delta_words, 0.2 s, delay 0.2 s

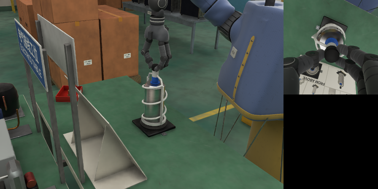R 64 410 1129, -1 100 -1, 77 0 -64, 21, tips 0 -23 175, 15 22 177, -15 20 177. Camera 720, 1 44 90, 100 -1 0

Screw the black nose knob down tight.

R right 4 away 3 cw 45 tipright 1 close 15t500525489i500481493m500483493
